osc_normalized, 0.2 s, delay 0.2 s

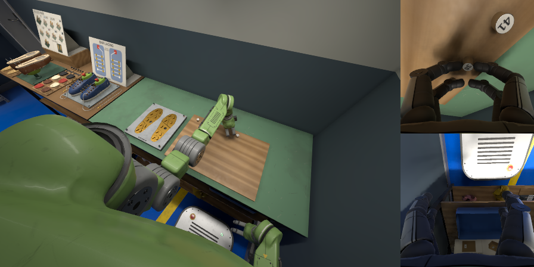R 189 -188 686, 0 0 -100, 0 100 0, 126, tips 18 -74 147, 18 74 147, -18 74 147, -18 -74 147. L 637 95 840, 14 -24 -96, 87 49 0, 17, tips 18 17 131, 18 -16 131, -18 -12 131, -18 10 131. Base. Head 27 54. Camera 96 33 1535, 52 26 -81, 46 -89 0

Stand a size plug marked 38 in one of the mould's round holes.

[0.000, 0.000, 0.000, 0.000, 0.000, 0.000, -1.00, 0.000, 0.000, 0.000, 0.000, 0.000, 0.000, 0.000, 0.000, 0.000, 0.000, 0.000, 0.000, 0.000, 0.000, 0.000, 0.000, 0.000, 0.000, 0.77, 0.000, -0.017, 0.001, 0.000, 0.015, -0.005, 0.000, 0.003, -0.005, 0.000, 0.000, 0.000, 0.000, 0.000, 0.000, 0.000, 0.000]
